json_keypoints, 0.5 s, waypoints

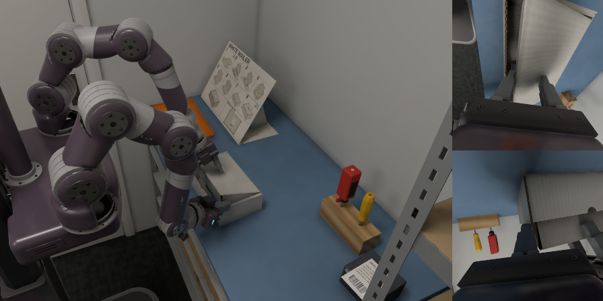R 435 -132 96, 87 27 -41, -30 95 0, 0. L 451 -4 118, 31 -16 -94, 95 0 32, 51. Base. Camera 60 -840 956, 36 69 -63, 89 -46 1
{"right": {"points": [331.1, -164.4, 145.3, 438.5, -141.4, 95.7, 432.5, -122.4, 95.7]}, "left": {"points": [413.4, 14.8, 230.7, 484.4, -3.9, 129.5, 417.5, -4.2, 107.2]}, "base": [0.0, 0.0, 0.000]}

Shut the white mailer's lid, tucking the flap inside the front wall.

{"right": {"points": [331.0, -163.4, 142.1, 437.4, -140.6, 90.5, 431.4, -121.5, 90.5]}, "left": {"points": [414.0, 14.3, 229.1, 487.7, -4.4, 128.5, 413.9, -4.5, 104.4]}, "base": [0.0, -0.1, 0.000]}
